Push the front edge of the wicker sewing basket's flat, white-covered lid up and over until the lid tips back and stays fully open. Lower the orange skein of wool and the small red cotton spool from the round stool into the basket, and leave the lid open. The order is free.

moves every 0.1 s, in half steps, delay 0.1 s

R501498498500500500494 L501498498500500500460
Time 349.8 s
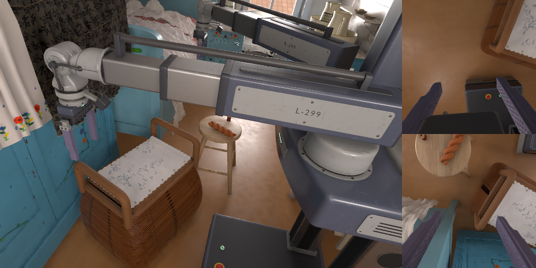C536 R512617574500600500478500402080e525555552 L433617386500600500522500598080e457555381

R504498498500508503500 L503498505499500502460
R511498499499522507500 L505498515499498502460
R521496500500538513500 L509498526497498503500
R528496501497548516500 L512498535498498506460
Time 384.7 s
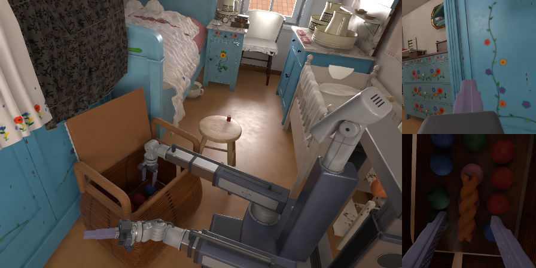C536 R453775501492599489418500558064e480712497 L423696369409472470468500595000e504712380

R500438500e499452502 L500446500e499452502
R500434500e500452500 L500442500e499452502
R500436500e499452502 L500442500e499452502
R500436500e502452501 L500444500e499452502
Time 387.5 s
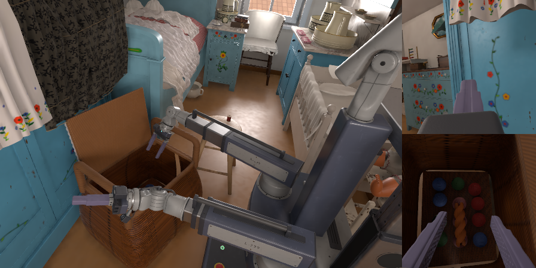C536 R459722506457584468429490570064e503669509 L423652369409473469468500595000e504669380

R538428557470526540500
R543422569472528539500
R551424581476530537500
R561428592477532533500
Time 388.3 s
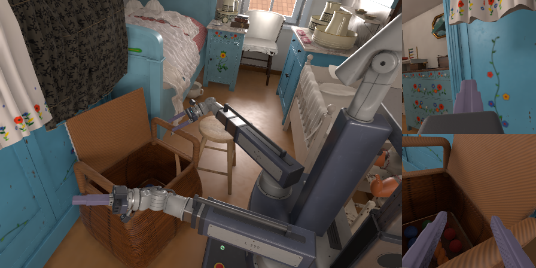C536 R481697538414544474467492594064e544669531 L423652369409473470468500595000e504669380

R586496606493528499500
R589506606492528493500
R590518604494528489500
R592526601495528485500
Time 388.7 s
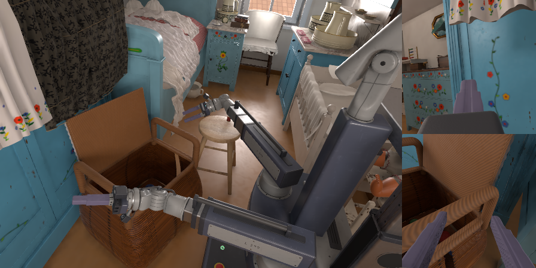C536 R498696559411544488486498599064e560669541 L423652370409473470468500595000e504669380

R595532598496526480500
R596536594494524479500
R599538591496524478500
R600540589494526476500
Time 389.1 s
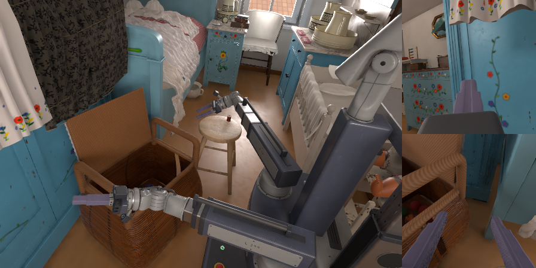C536 R517703578416554501503503600064e573669551 L423652370409473470468500595000e504669380

R601540588495526475500
R604540587495526475500
R607538584495524475500
R607536582495524475500
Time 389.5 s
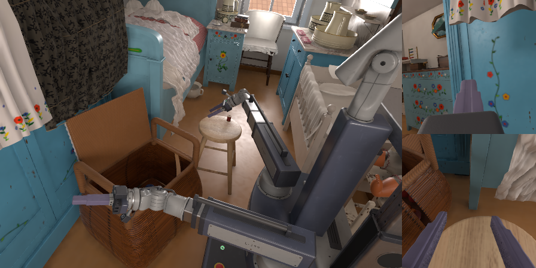C536 R538711596427567513521504598064e584669561 L423652370409473470468500595000e504669380

R609536581495524475500
R608532580495524475500
R601528576496522478500
R589522569496518480500
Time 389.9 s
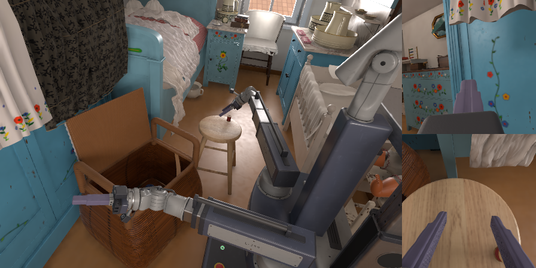C536 R559718612441578521537503593064e595669572 L423652370409473470468500595000e504669380

R574516556497514485500
R556510543499512489500
R532504525501508493500
hold
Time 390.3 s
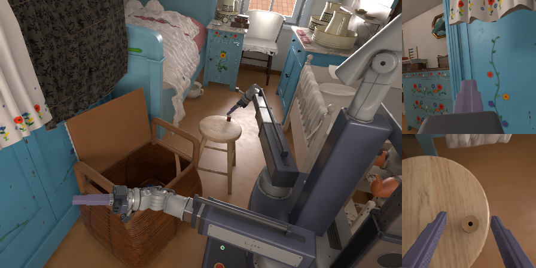C536 R573721623451584525546501589064e602669582 L424652370409473469468500595000e504669380

hold
hold
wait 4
R497506497495500493486
R497518497490498484500
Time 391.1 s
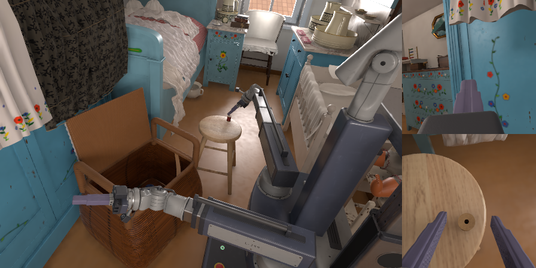C536 R573722623452584525547500588064e602669582 L424652370409473469468500595000e504669380

R497526497485498474500
R500530497484498470500
R500526497483500467500
R501522498485500468500
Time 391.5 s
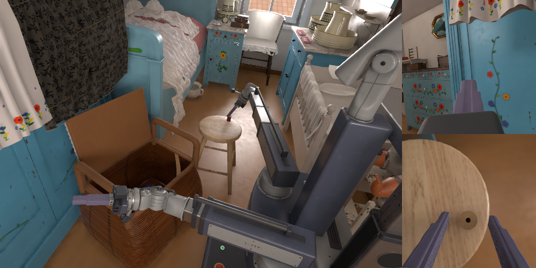C536 R573727623464592518546501589052e595669587 L424652370409473469468500595000e504669380

R501514498488500474500
R501508498491502479500
hold
R501498498498500496500
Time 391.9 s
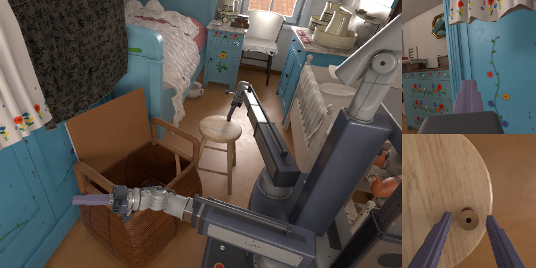C536 R573730623482598510546500589050e586669592 L423652370409473469468500595000e504669380

hold
R500496500500500500460
R498496499500500500460
R498496499500500500460
hold
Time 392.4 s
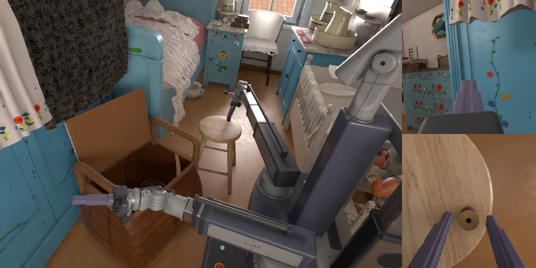C536 R573731623483598509546500589050e585669592 L423652370409473469468500595000e504669380

hold
R500496500500500500460
R500496500500500500465
hold
